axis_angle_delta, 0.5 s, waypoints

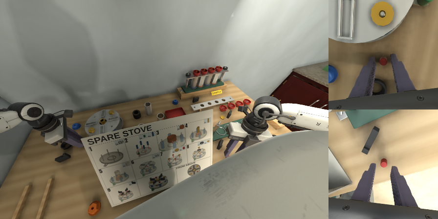R 177 -379 867, -17 12 -98, -60 -80 0, 32. L 543 263 837, 1 -10 -99, -99 -15 0, 32. Base. Head -24 49. Camera 141 -32 1371, 60 -27 -75, -41 -91 0

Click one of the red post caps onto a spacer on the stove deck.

left position: 0.0 0.0 0.0; rotation: -0.41 -0.91 0.01 0.5; gripper: 0.0
base: 0.0 0.0 0.0
